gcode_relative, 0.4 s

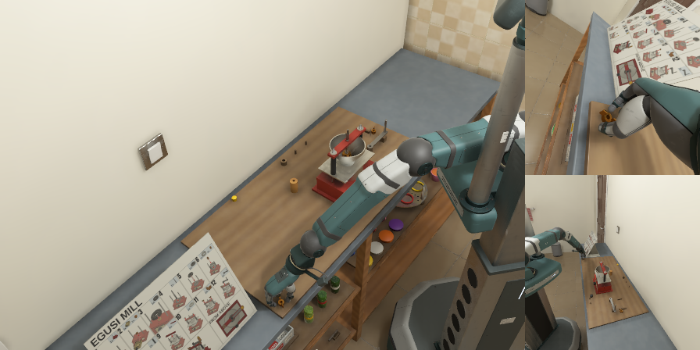R -84 719 27, 0 0 -100, -17 98 0, 16, tips 15 25 125, 15 68 126, 6 44 74. Base. Camera -890 777 1378, 70 -4 -71, -14 -99 -8

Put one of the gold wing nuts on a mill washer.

G91 G1 X0.0 Y0.0 Z0.0 A0.0 B0.0 C0.0 S0.0
M100 (thumb) -0.1 6.7 0.0
M100 (index) 0.1 -8.1 0.1
